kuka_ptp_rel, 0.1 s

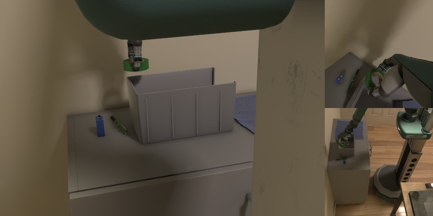R joints -4 58 99 -11 11, 646 67 173, -4 11 -99, 100 -8 -5, 55, tips 15 11 124, 21 81 125, 4 81 125. Torso joints 863. Camera -214 204 382, 91 -21 -36, -24 -97 -5

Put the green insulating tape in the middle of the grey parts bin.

PTP_REL {A1 2.00, A2 -0.31, A3 1.86, A4 -1.51, A5 -0.15}
GRIP(40.0)
